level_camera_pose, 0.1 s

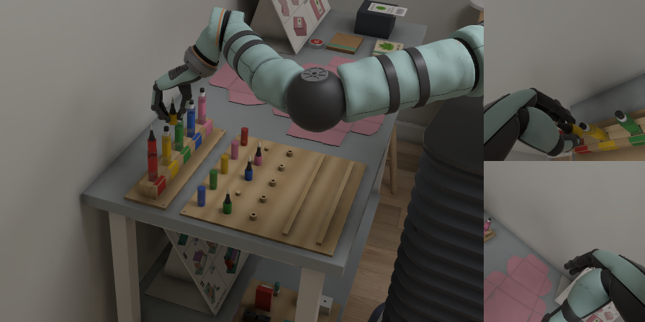R 301 342 1406, 0 100 0, -87 0 50, 81, tips 13 -10 103, 18 89 104, 3 90 105. L -104 616 1068, 1 100 0, 99 -1 12, 11, tips 13 -26 105, 20 -50 105, 6 -48 106. Base. Camera 765, 3 56 83, 100 -5 0
R575585602500600500413500550081t500500500i500500500m500500500 L474654517501600500599499512011t500500500i500500500m500500500 B500500500

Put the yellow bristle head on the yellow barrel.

R575585601500600500413500550081 L470655518500600500599500513000t500494499i500503499m500503498
